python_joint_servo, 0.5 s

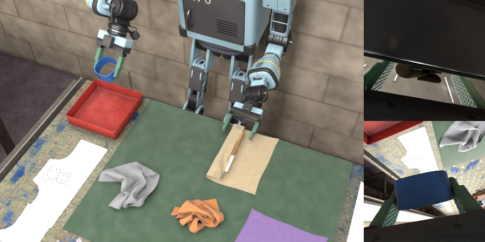R joints 100 37 -83 103 56 -84 -108, 571 -172 1149, 63 -6 -77, 10 99 1, 73. L joints -12 -2 2 107 -32 4 -150, 432 257 886, 100 2 0, -2 100 0, 93. Torso joints 514. Base. Camera 1444 575 2158, -58 -31 -75, -44 90 -3
right.servo_j([1.752, 0.646, -1.454, 1.804, 0.976, -1.470, -1.880])
right.gripper.move(0.073)
left.servo_j([-0.210, -0.039, 0.037, 1.875, -0.557, 0.062, -2.611])
left.gripper.move(0.093)
torso.move(0.514)
base.move(0.000, 0.000, 0.000)

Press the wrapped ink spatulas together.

right.gripper.move(0.068)
left.servo_j([-0.173, -0.068, 0.067, 1.798, -0.664, 0.114, -2.525])
